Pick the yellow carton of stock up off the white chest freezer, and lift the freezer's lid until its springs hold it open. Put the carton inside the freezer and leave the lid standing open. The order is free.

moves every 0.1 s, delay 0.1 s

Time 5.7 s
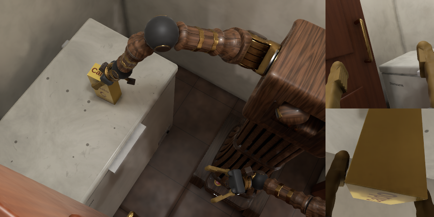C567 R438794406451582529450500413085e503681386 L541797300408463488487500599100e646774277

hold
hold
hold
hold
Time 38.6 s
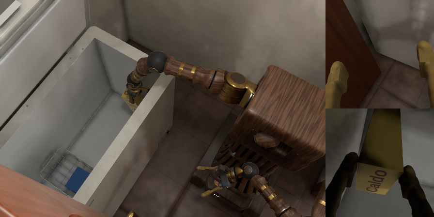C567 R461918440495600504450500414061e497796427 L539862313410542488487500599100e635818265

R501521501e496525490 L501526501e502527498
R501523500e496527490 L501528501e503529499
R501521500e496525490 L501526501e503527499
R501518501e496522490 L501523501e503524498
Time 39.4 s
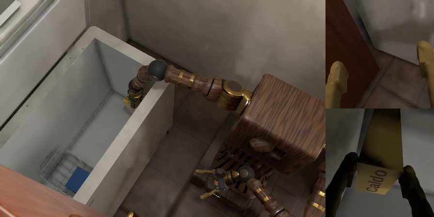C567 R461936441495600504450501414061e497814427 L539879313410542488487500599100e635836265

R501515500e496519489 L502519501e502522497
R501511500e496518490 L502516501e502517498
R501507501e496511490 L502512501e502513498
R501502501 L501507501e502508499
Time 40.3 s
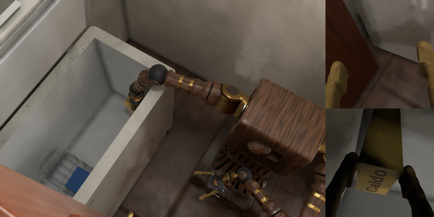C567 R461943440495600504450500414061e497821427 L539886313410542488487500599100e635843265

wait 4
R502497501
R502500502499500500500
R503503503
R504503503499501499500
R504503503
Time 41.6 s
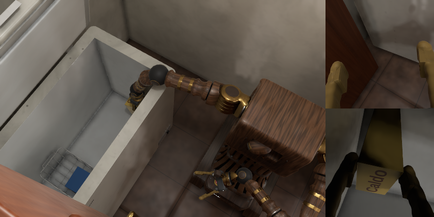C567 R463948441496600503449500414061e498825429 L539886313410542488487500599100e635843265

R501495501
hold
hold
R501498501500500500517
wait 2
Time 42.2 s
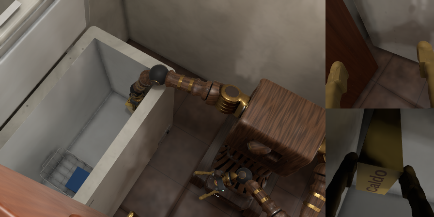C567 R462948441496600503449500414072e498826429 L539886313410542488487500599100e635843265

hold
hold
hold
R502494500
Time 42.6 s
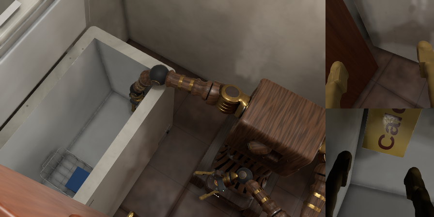C567 R462947441496600503449500414078e498826429 L539886313410542488487500599100e635843265

R501498500500500500500
R502498501
hold
hold
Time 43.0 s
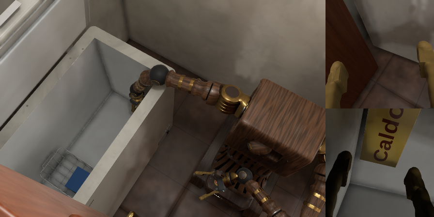C567 R462947441495600503449500414078e498826429 L539887313410542488487500599100e635843265

hold
R499496502
R497494503
R495492504
R495491504
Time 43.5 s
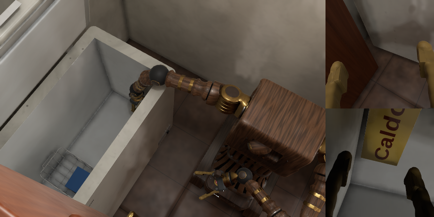C567 R461947442496600503449500414078e498825429 L539887313410542488487500599100e635843265

hold
hold
hold
R502497501
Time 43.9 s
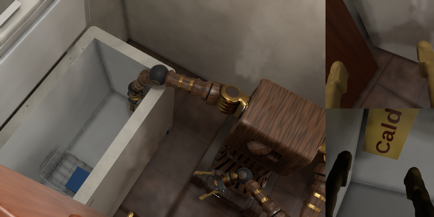C567 R460946442496600503449500414078e498825429 L539886313410542488487500599100e635843265

R499495501
R494490501500500501500
R489485502501500502500
R486480502
R485477502502499503500
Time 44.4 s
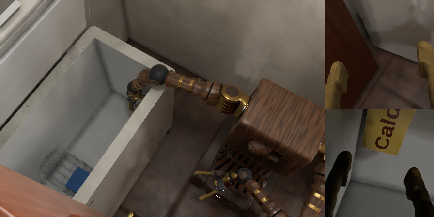C567 R457943443495600503449500414078e497823428 L539886313410542488487500599100e635843265

R484474501502499503500
R483469501502499504503
R481462500502499505500
R480455500502499505503
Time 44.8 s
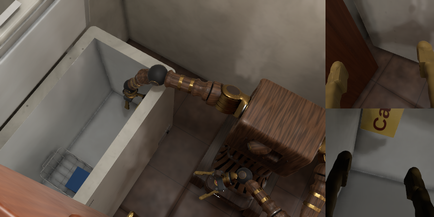C567 R451935443491599505450500413081e496816424 L539886313410542488487500599100e635843265

R479447499503499506500
R479440499504498507500
R480434498504498507500
R482432498504498508505
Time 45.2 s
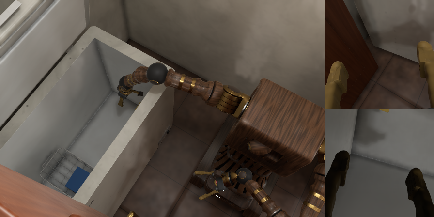C567 R444918442484598508452499412084e497802419 L539886313410542488487500599100e635843265

R484431497504499508500
R486430497504499508500
R488429496504498507500
R490429496504498507504
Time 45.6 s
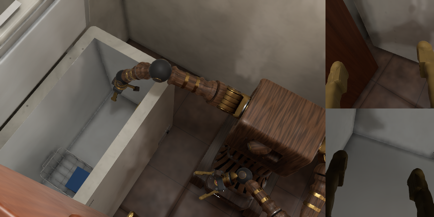C567 R438895440474596512453499412089e502785414 L539886313410542488487500599100e635843265

R492430495504498507500
R494430495504499508500
R495430495504499508500
R496429495504498508504
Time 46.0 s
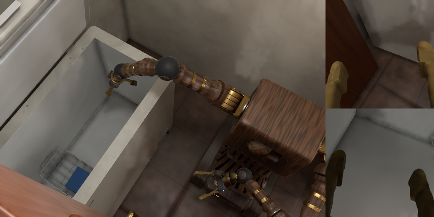C567 R435871438466593516455499411093e511771408 L539886313410542488487500599100e635843265

R497429495504498507500
R499430496505498507500
R500433496504499507500
R500439496504499507503
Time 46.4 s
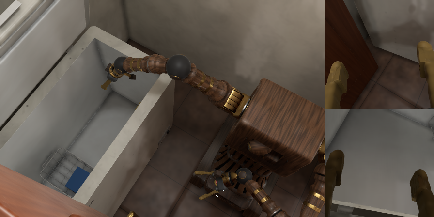C567 R434848436457588520457499410097e521760402 L539886313410542488487500599100e635843265

R501448496503499506500
R501459497503499504500
R501470499502499503500
R501480500
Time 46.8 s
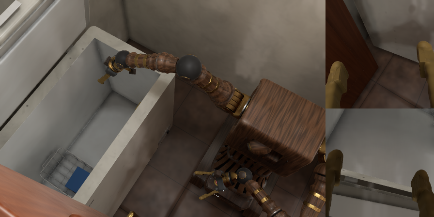C567 R435831434452585522458500409100e528755399 L539886313410542488487500599100e635843265

hold
hold
hold
hold
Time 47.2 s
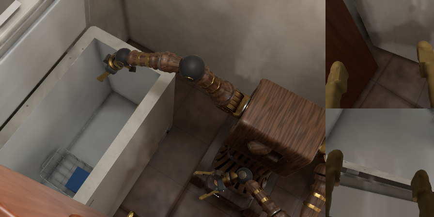C567 R435827434451584522459500409100e529754398 L539886313410542488487500599100e635843265

R501499501
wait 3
R500499502
hold
hold
R501499501
hold
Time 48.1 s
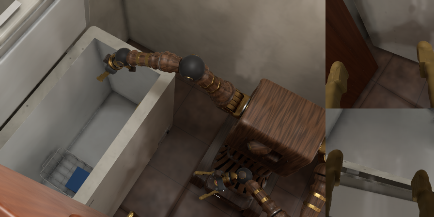C567 R434827434451584522459500409100e529754399 L539886313410542488487500599100e635843265

hold
hold
hold
hold
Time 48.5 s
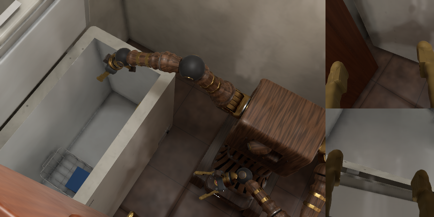C567 R434827434451584522459500409100e529754399 L539886313410542488487500599100e635843265

hold
hold
hold
hold
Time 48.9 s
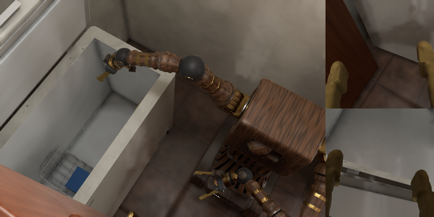C567 R434827434451584522459500409100e529754399 L539886313410542488487500599100e635843265

done
